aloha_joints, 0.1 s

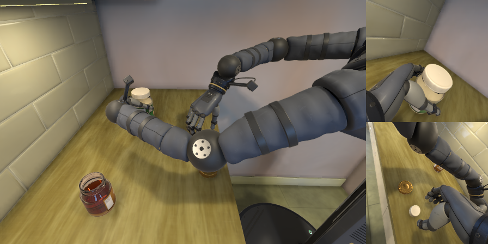R joints 80 -11 -91 79 76 -53 6, 398 270 81, 0 0 -100, 8 100 0, 61, tips 15 9 125, 21 85 126, 4 85 126, -13 85 122, -28 87 109. L joints 46 38 -24 50 102 -53 2, 711 323 83, 14 -86 -49, -99 -16 0, 96, tips 15 12 123, 21 -106 124, 4 -106 126, -12 -107 121, -28 -104 102. Torso joints 754. Camera 113 664 450, 58 -58 -57, -70 -71 1
[0.810, 0.661, -0.422, 0.873, 1.784, -0.928, 0.034, 1.00, 0.015, 0.012, 0.123, 0.021, -0.106, 0.124, 0.004, -0.106, 0.126, -0.012, -0.107, 0.121, -0.028, -0.104, 0.102, 1.388, -0.184, -1.586, 1.383, 1.334, -0.917, 0.099, 0.63, 0.015, 0.009, 0.125, 0.021, 0.085, 0.126, 0.004, 0.085, 0.126, -0.013, 0.085, 0.122, -0.028, 0.087, 0.109, 0.754]

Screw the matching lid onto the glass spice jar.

[0.809, 0.662, -0.422, 0.874, 1.785, -0.928, 0.035, 1.00, 0.015, 0.012, 0.123, 0.021, -0.107, 0.124, 0.004, -0.106, 0.126, -0.012, -0.107, 0.121, -0.028, -0.105, 0.102, 1.361, -0.199, -1.588, 1.351, 1.373, -0.904, -0.020, 0.63, 0.015, 0.009, 0.125, 0.021, 0.084, 0.125, 0.004, 0.085, 0.126, -0.013, 0.085, 0.122, -0.028, 0.087, 0.110, 0.754]
